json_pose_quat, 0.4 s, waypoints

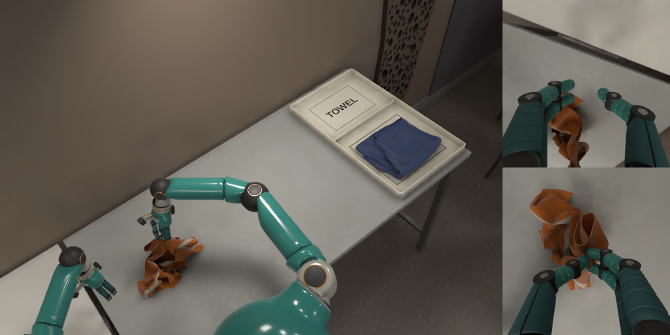R 602 27 917, -2 24 -97, 100 0 -2, 0, tips 0 -4 142, 12 8 145, -12 6 145. L 546 276 912, 0 -10 -100, 95 32 -3, 33, tips 0 25 145, 12 -25 147, -12 -25 147. Base. Camera -372 207 2367, 55 -32 -77, -58 -81 -7
{"right": {"position": [0.602, 0.027, 0.917], "rotation": [0.094, -0.702, -0.702, -0.077], "gripper": 0.000, "thumb": [0.000, -0.004, 0.142], "index": [0.012, 0.008, 0.145], "middle": [-0.012, 0.006, 0.145]}, "left": {"position": [0.546, 0.276, 0.912], "rotation": [0.029, 0.582, 0.811, -0.040], "gripper": 0.033, "thumb": [0.000, 0.025, 0.145], "index": [0.012, -0.025, 0.147], "middle": [-0.012, -0.025, 0.147]}, "base": [0.000, 0.000, 0.000]}

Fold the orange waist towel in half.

{"right": {"position": [0.599, 0.004, 0.936], "rotation": [0.116, -0.697, -0.699, -0.112], "thumb": [0.000, 0.014, 0.132], "index": [0.012, -0.009, 0.137], "middle": [-0.012, -0.010, 0.137]}, "left": {"position": [0.546, 0.275, 0.912], "rotation": [0.028, 0.589, 0.807, -0.041], "gripper": 0.032, "thumb": [0.000, 0.026, 0.145], "index": [0.012, -0.025, 0.146], "middle": [-0.012, -0.025, 0.146]}}
